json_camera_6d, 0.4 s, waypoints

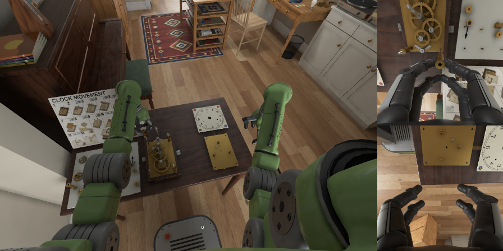R 303 37 764, 0 57 82, -22 -80 55, 69, tips 18 -43 147, 18 42 147, -18 42 147, -18 -42 146. L -227 13 823, 0 56 83, -97 19 -13, 8, tips 19 11 146, 18 -13 146, -18 -4 146, -18 7 146. Base. Camera 858, 0 -57 -82
{"right": {"position": [0.303, 0.037, 0.764], "rotation": [-0.976, 0.177, -0.123, -0.216, -0.804, 0.555], "gripper": 0.069, "thumb": [0.018, -0.043, 0.147], "index": [0.018, 0.042, 0.147], "middle": [-0.018, 0.042, 0.147], "ring": [-0.018, -0.042, 0.146]}, "left": {"position": [-0.227, 0.013, 0.823], "rotation": [0.226, 0.805, -0.549, -0.974, 0.185, -0.130], "gripper": 0.008, "thumb": [0.019, 0.011, 0.146], "index": [0.018, -0.013, 0.146], "middle": [-0.018, -0.004, 0.146], "ring": [-0.018, 0.007, 0.146]}, "base": [0.000, 0.000, 0.000]}

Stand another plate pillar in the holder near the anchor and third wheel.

{"right": {"position": [0.303, 0.037, 0.764], "rotation": [-0.976, 0.177, -0.123, -0.216, -0.804, 0.555], "gripper": 0.070, "thumb": [0.018, -0.043, 0.146], "index": [0.018, 0.043, 0.147], "middle": [-0.018, 0.043, 0.147], "ring": [-0.018, -0.043, 0.146]}, "left": {"position": [-0.229, 0.015, 0.826], "rotation": [0.226, 0.805, -0.549, -0.974, 0.185, -0.130], "gripper": 0.000, "thumb": [0.019, -0.001, 0.141], "index": [0.018, 0.006, 0.137], "middle": [-0.018, 0.014, 0.136], "ring": [-0.018, -0.011, 0.137]}, "base": [0.000, 0.000, 0.000]}
